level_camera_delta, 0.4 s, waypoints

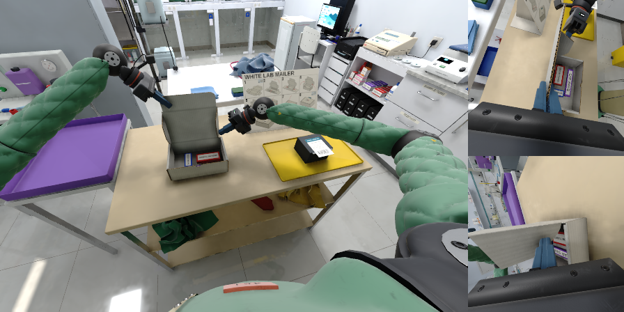R -54 493 597, -83 56 -1, 55 82 14, 0. L -256 358 602, 59 79 13, 23 -1 -97, 3. Base. Head -14 47. Camera 1443, 0 74 67, 100 0 0

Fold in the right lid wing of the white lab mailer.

R469504494504506501501 L504500486501498499497 B500500500
